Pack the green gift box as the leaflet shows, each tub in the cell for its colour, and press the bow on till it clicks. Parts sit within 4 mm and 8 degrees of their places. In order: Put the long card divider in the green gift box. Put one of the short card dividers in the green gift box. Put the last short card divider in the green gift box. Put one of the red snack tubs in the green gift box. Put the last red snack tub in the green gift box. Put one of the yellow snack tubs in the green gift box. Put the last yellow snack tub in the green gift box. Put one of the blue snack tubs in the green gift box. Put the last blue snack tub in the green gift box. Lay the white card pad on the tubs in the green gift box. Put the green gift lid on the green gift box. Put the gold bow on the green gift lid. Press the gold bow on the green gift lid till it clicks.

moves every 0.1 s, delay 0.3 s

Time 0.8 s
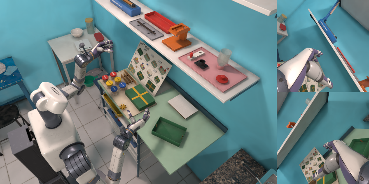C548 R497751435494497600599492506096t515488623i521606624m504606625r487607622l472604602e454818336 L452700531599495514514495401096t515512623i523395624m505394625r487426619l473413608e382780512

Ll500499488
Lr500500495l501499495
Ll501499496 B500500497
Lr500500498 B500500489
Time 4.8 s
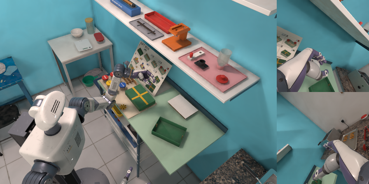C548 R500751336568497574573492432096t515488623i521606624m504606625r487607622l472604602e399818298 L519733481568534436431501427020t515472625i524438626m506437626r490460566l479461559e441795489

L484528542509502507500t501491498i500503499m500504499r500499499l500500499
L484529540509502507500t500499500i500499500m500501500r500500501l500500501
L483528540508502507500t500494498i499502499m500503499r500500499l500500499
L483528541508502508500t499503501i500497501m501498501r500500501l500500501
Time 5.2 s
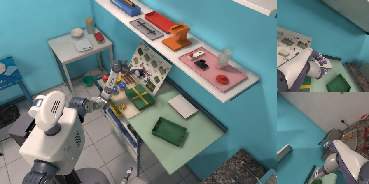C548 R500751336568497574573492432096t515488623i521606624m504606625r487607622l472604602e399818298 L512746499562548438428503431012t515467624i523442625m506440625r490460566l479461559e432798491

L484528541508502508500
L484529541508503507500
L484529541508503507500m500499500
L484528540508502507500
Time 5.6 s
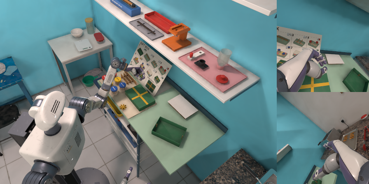C548 R500751336568497574573492432096t515488623i521606624m504606625r487607622l472604602e399818298 L504759517554561442425503434009t515465623i523441625m506441625r490460566l479461559e425797493

L484528541508502507500
L484529541509502507500
L484529541509502507500
L484529541508502507500
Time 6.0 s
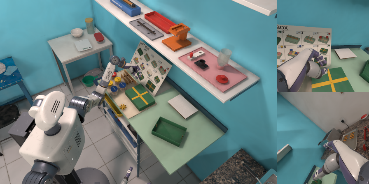C548 R500751336568497574573492432096t515488623i521606624m504606625r487607622l472604602e399818298 L497771534545573448422503437013t515467624i523439625m507439625r490460566l479461560e420794497

L484529541508502507500
L484529540509502507500
L484528540509502507500
L485527538508502507500
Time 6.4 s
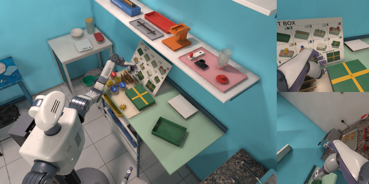C548 R500751336568497574573492432096t515488623i521606624m504606625r487607622l472604602e399818298 L490784553535582455420502441013t515467624i523439625m507439625r490460566l479461560e417790501

L486525535507502506500
L489520527506501505500
L492514519505500504500
L496506510503500502500
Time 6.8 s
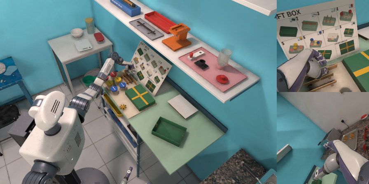C548 R500751336568497574573492432096t515488623i521606624m504606625r487607622l472604602e399818298 L483796570525590464417501444013t515467624i523439625m507439625r490460566l479461560e415783506

L499501503
hold
hold
L501507500
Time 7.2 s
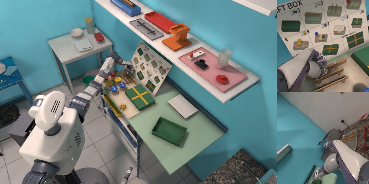C548 R500751336568497574573492432096t515488623i521606624m504606625r487607622l472604602e399818298 L480801577521593469417500445013t515467624i523439625m507439625r490460566l479461560e416778509

L502514500
L501517500
L500514500
L500509499
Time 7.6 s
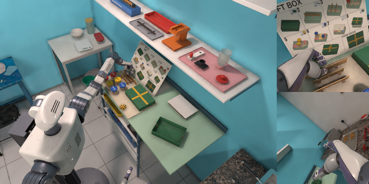C548 R500751336568497574573492432096t515488623i521606624m504606625r487607622l472604602e399818298 L480803577521593469417500445013t515467624i523439625m507439625r490460566l479461560e416778509

hold
L500500500
Lt500496500i500505500m500505500
hold
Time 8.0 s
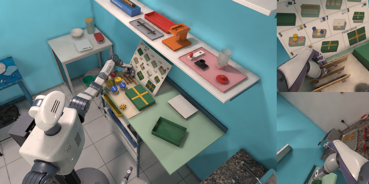C548 R500751336568497574573492432096t515488623i521606624m504606625r487607622l472604602e399818298 L480808576521593469417500445013t515467624i523439625m507439625r490460566l479461560e416780508

Lt500496500i500506500m500505500
Lt500496500i500506500m500505500
Lt500496500i500505500m500505500
Lt500496500m500504500
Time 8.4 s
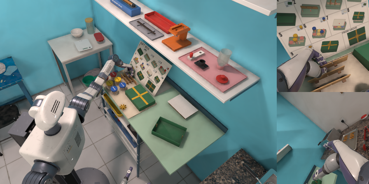C548 R500751336568497574573492432096t515488623i521606624m504606625r487607622l472604602e399818298 L480808577521593469417500445006t515464624i523444626m507444625r490460566l479461560e416780508

Lt501497499i499503499m499501499r500500499l500500499
Lt501493497i499504498m499502498r500500497l501500497
hold
Lt501491497i499505498m500504498r500500497l501500497
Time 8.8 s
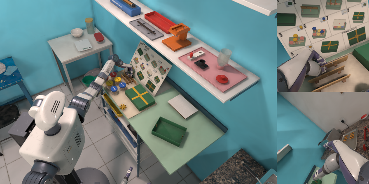C548 R500751336568497574573492432096t515488623i521606624m504606625r487607622l472604602e399818298 L480808577521593469417500445000t515462625i524448626m507447626r490460566l479461560e416780508

Lt501492498r500500497
Ll500500498
Lm500504499r500500497l500500498
L500498500
